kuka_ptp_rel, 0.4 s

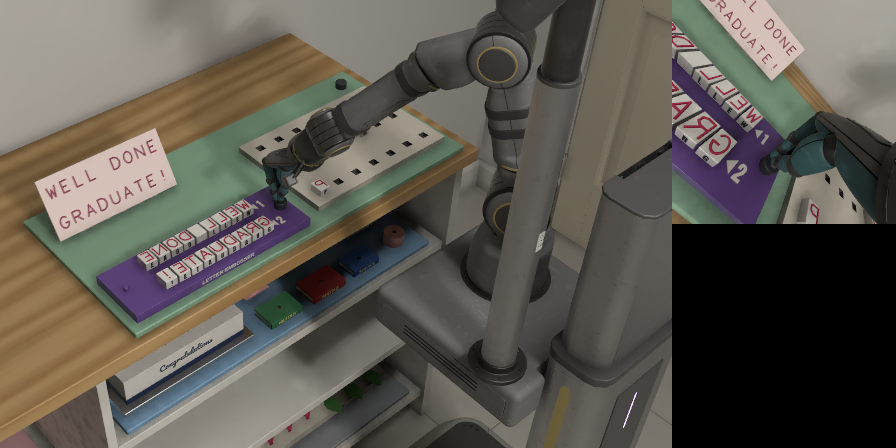R joints -30 7 3 128 -60 21 84, 426 185 56, 1 1 -100, 100 3 1, 0, tips 12 36 104, 17 42 106, 3 42 105. Torso joints 523. Base. Camera -603 1011 1146, 55 -51 -66, -66 -75 3

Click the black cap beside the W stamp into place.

PTP_REL {A1 0.20, A2 0.37, A3 0.13, A4 -0.33, A5 0.55, A6 0.01, A7 -0.65}
GRIP(0.2)
